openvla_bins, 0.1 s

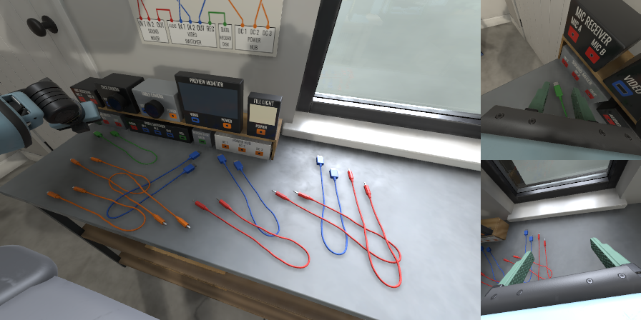R 432 7 228, 10 0 100, 99 11 -10, 110. L -494 -119 633, -34 5 94, 88 -34 33, 43. Base. Head 17 46. Camera 432, 0 -70 -72

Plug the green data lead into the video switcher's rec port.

128 128 128 128 128 128 255 128 129 129 128 128 128 99 128 128 128 128 128
